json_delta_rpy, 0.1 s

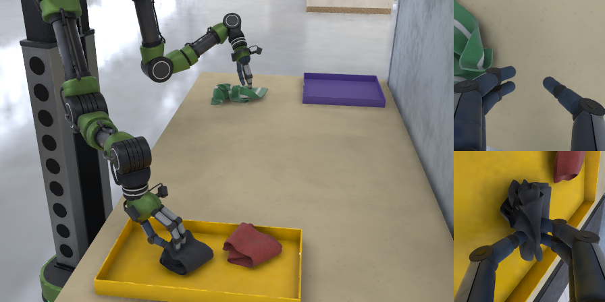R 596 -545 850, 68 -6 -73, 73 -7 68, 9, tips 0 -8 144, 12 18 146, -12 18 146. L 402 460 918, 18 9 -98, 60 -80 4, 37, tips 0 27 146, 12 -26 146, -12 -27 146. Base. Camera 1097 -1425 1571, -35 83 -43, 92 38 0

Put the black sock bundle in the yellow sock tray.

{"right": {"position": {"x": -3.7, "y": 0.3, "z": -4.2}, "rotation": {"roll": -0.1, "pitch": -0.4, "yaw": 0.1}, "grip": 0.00}}
